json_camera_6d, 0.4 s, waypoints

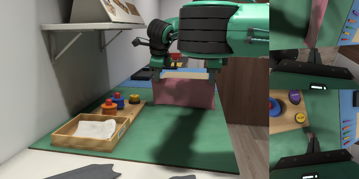R 89 -47 970, 0 74 67, 23 -66 72, 2. L 292 -38 915, 12 75 65, 22 -66 71, 2. Base. Camera 313, -2 -97 -24
{"right": {"position": [0.089, -0.047, 0.970], "rotation": [-0.974, -0.151, 0.171, 0.228, -0.658, 0.718], "gripper": 0.002}, "left": {"position": [0.292, -0.038, 0.915], "rotation": [-0.967, -0.057, 0.250, 0.224, -0.663, 0.715], "gripper": 0.002}, "base": [0.000, 0.000, 0.000]}

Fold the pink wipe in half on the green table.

{"right": {"position": [0.069, 0.029, 0.913], "rotation": [-0.976, -0.148, 0.162, 0.219, -0.685, 0.695], "gripper": 0.000}, "left": {"position": [0.272, 0.038, 0.858], "rotation": [-0.966, -0.047, 0.254, 0.215, -0.691, 0.690], "gripper": 0.005}, "base": [0.000, 0.000, 0.000]}
